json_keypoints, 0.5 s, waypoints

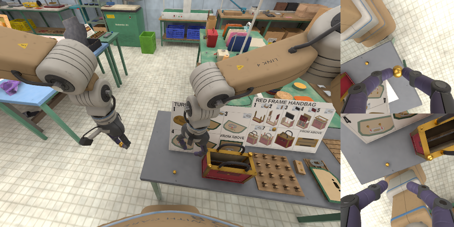R 324 -77 265, 0 0 -100, -52 -85 0, 30, tips 0 -24 146, 0 23 147. L 330 181 305, 0 0 -100, 52 86 0, 12, tips 0 15 145, 0 -13 146. Base. Head 0 48. Camera 95 3 730, 67 0 -74, 0 -100 0
{"right": {"points": [323.6, -76.8, 385.1, 336.7, -55.4, 265.1, 310.5, -98.2, 265.1], "thumb": [0.0, -23.6, 145.7], "index": [0.0, 23.2, 146.7]}, "left": {"points": [329.6, 180.9, 424.9, 337.9, 194.3, 304.9, 321.4, 166.9, 305.0], "thumb": [0.0, 15.2, 145.0], "index": [0.0, -13.3, 145.6]}, "base": [0.0, 0.0, 0.000], "head": [-0.001, 0.837]}

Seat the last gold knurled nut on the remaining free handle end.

{"right": {"points": [324.1, -78.1, 384.8, 337.1, -56.6, 264.9, 311.0, -99.1, 264.8], "thumb": [0.0, -23.7, 145.7], "index": [0.0, 23.3, 146.7]}, "left": {"points": [330.1, 179.6, 425.0, 335.2, 188.1, 305.0, 324.9, 170.9, 305.0], "thumb": [0.0, 4.9, 140.9], "index": [0.0, 3.0, 138.4]}, "base": [-14.0, 19.9, 0.109]}
